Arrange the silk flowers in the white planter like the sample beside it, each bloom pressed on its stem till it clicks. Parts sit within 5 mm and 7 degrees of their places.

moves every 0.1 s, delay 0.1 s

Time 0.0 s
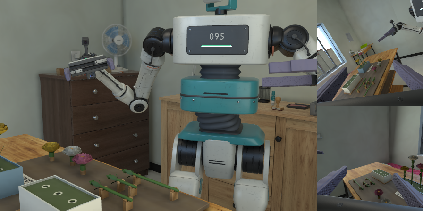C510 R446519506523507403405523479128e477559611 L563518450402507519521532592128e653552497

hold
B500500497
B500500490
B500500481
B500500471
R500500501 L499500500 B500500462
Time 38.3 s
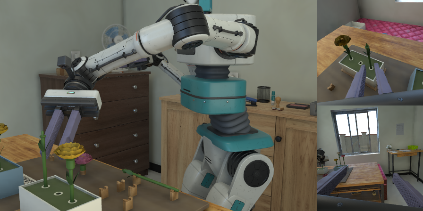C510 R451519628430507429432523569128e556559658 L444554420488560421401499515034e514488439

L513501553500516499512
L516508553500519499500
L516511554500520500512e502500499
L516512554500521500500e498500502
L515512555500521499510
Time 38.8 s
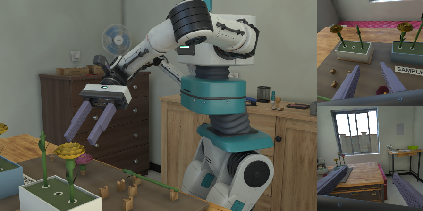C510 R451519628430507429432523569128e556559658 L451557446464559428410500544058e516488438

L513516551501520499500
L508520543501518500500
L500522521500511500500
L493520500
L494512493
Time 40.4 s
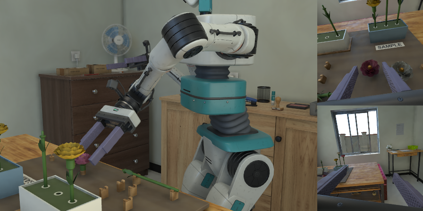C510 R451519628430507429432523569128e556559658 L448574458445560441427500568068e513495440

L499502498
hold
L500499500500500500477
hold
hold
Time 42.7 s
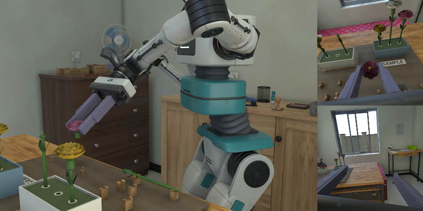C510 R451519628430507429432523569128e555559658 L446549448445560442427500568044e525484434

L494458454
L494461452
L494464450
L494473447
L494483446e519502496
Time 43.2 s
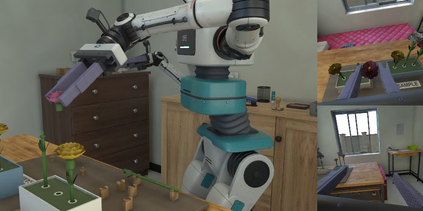C510 R451519628430507429431523569128e555559658 L442528423445560442427500568044e544481427

L495492454
L496497467
L498500483
L499500495
hold
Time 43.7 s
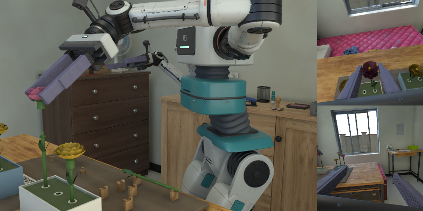C510 R451519628430507429432523569128e556559658 L440525404445560442427500568044e550482426

hold
hold
hold
L500510501
L500520501
L500522500
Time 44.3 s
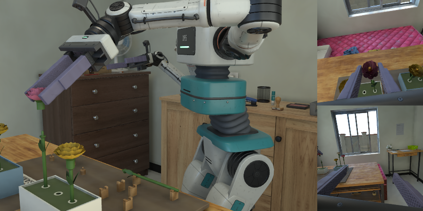C510 R451519628430507429432523569128e556559658 L440527405445560441427500568044e550482426

L500518500
L500512500
L500508500
L500505501
L500505501
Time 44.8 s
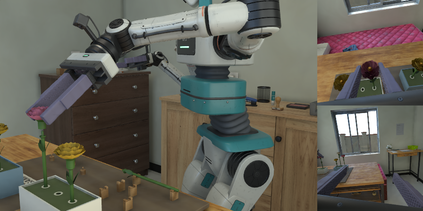C510 R451519628430507429432523569128e556559658 L440535405445560441427500568047e549485425

L500505500
L500504500
L500502500500500500504
hold
hold
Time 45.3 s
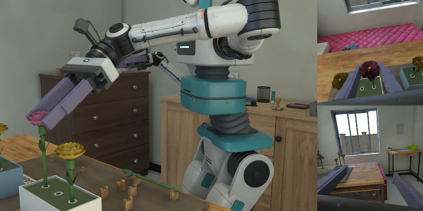C510 R451519628430507429432523569128e556559658 L440537405445560441427500568051e549485425

L500500500500500500504
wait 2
L500501499
L500502499
L501507500
L501511500501500499500
L502517500503500498500
L502523500504499497500e495499501
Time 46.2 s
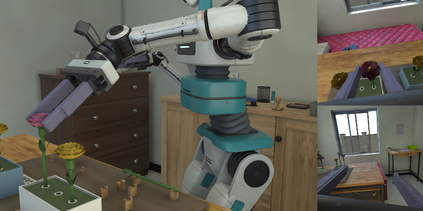C510 R451519628430507429431523569128e556559658 L440538405445559441427500568051e549486425

L503529500505499496500
L504532500506499495500
L504533500506500495504
L505533499
hold
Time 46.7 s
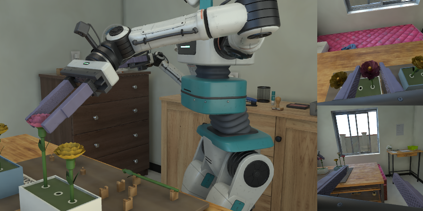C510 R451519629430506429431523569128e556559658 L440539405444559442427497568052e548485425

hold
L505531497504499493500
L506531497
hold
hold
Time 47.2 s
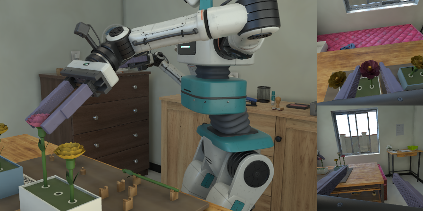C510 R451519629430507429431523569128e556559658 L440539406444560443427497568052e548486425

L505523496503499494500
L505515496501500495500
L504507496499500497500
L503500496498500498500
L502496496
L502493496
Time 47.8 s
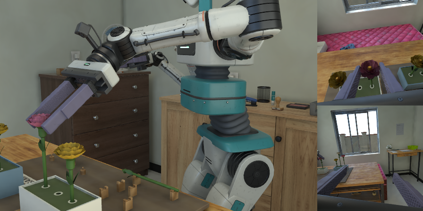C510 R451519628430507429432523569128e555559658 L440539406443560443428497569051e550486425

L502493497497499498500
hold
hold
hold
L503503497498499498509
L503505497
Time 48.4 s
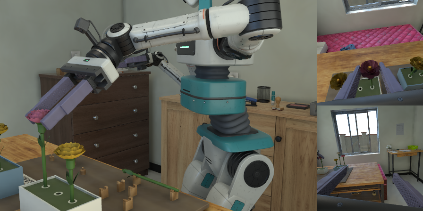C510 R451519628430507429432523569128e555559658 L440537406444560443428497569051e550486425

L503506497
L502504497498500497517
hold
L500499501499500499500
hold
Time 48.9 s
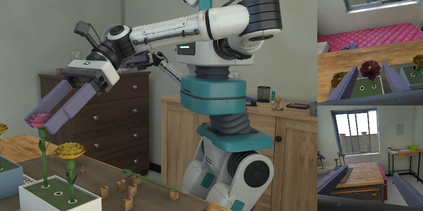C510 R451519628430507429431523569128e555559658 L440539405445560442427499569068e549486425

L500500500
hold
hold
hold
hold
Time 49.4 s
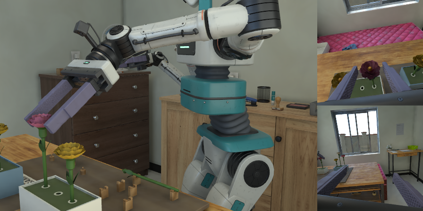C510 R451519628430507429432523569128e555559658 L440539405445560442427500569068e549486425

hold
hold
L508491509
L518482520500501499496
L528480528500504494500
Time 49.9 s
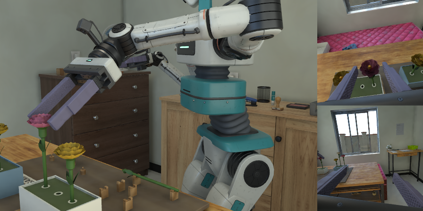C510 R451519628430507429432523569128e555559658 L444535409445560442428501569068e552486425

L534488531499508487489e519496499
L533503527499513479500
L529517520499516474494
L526524515499517472500
L525525514498518472493
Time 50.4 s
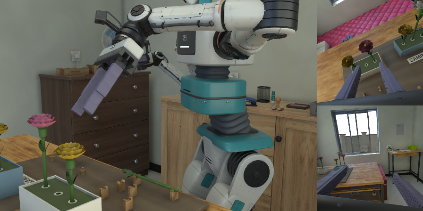C510 R451519628430507429432523569128e556559658 L459536421456575451448523582051e558485424

L525524515498518472500
L526523514499517472494
L527523513499517473500
L527522513499518473494e483490504
L526521513499518472500
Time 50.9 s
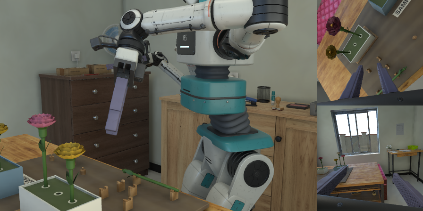C510 R451519628430507429432523569128e556559658 L474549428484589458495542591032e553483425

L526520512498517473493
L527521512498517473500
L526521512499517473495
L524522511499517473500
L521523508498517474500
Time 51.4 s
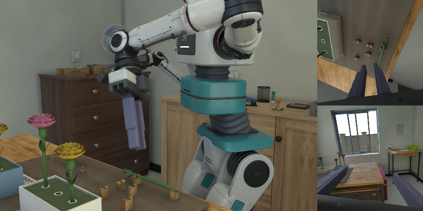C510 R451519628430507429432523569128e556559658 L488560435516588455545534583020e540479428

L513524505499514479500
L506522502499509485500
L502514500500505492500e484502507
hold
hold
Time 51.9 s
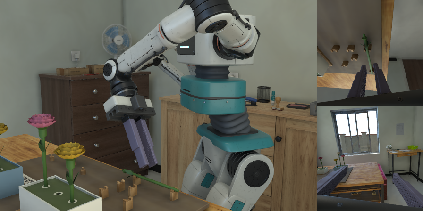C510 R451519628430507429432523569128e556559658 L493570436532579448568519571020e526481434

hold
L502506496e505508496
L505513492e507515494
L507516490e506514495
L506515490e504509497
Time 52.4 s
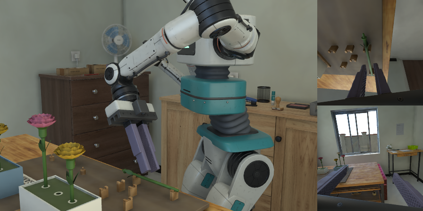C510 R451519628430507429432523569128e556559658 L494574434532580449567519571020e527484432

L505513492e506510496
L504511493e506509496
L503506496e502505499
Le502501499
hold
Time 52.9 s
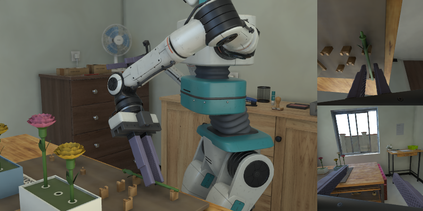C510 R451519628430507429432523569128e556559658 L497579431532580449567519571020e530488430

L500500500500500500480
hold
hold
hold
L500500500
